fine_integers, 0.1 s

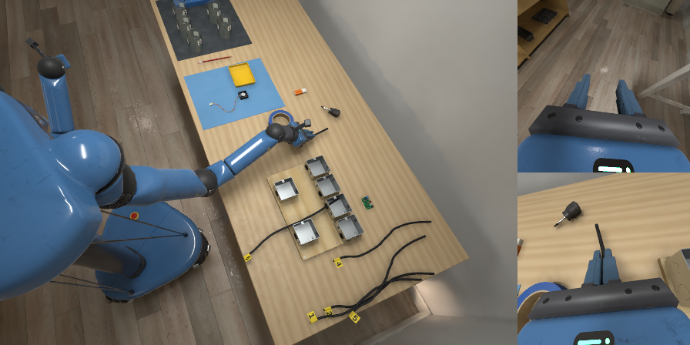R 726 -504 45, 68 -46 -57, -56 -83 -1, 7. L 378 506 162, 35 74 -57, 91 -42 0, 48. Base. Camera 35 -594 1048, 38 17 -91, 52 -85 6
72567,-50376,4504,24527,-7546,12916,681,37767,50556,16161,-20346,-13000,-10652,4833,0,0,0

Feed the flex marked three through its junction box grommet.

72055,-50007,8056,24509,-7585,13020,42,37754,50560,16163,-20348,-13000,-10654,4833,4,-3,1
